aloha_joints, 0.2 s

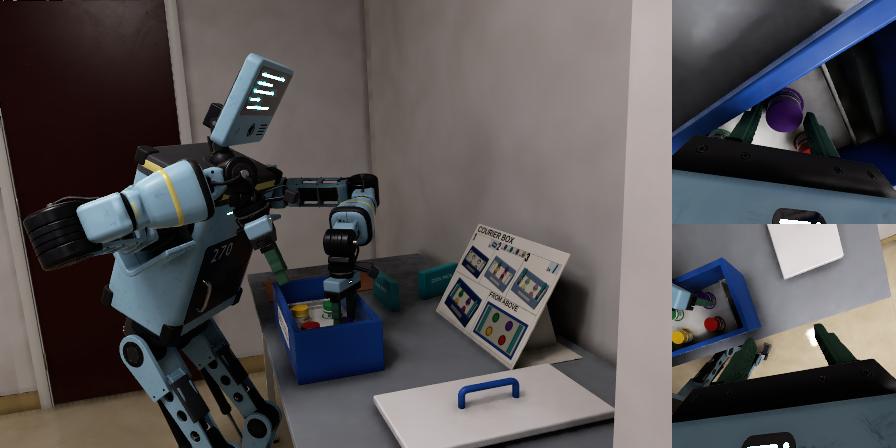R joints 142 75 -95 130 100 -83 27, 416 -295 310, 30 17 -94, 49 -87 0, 81. L joints 116 15 -106 104 86 -74 80, 420 17 88, -1 0 -100, -17 -99 0, 58. Torso joints 417. Base. Camera 898 -1176 591, -37 91 -19, 93 36 -6
[2.020, 0.266, -1.855, 1.820, 1.509, -1.296, 1.390, 0.53, 2.478, 1.305, -1.666, 2.269, 1.737, -1.447, 0.475, 0.73, 0.417, 0.000, 0.000, 0.000]

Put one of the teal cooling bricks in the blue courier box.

[2.074, 0.295, -1.803, 1.851, 1.571, -1.349, 1.386, 0.53, 2.478, 1.304, -1.666, 2.269, 1.736, -1.446, 0.475, 0.73, 0.417, 0.000, 0.000, 0.000]
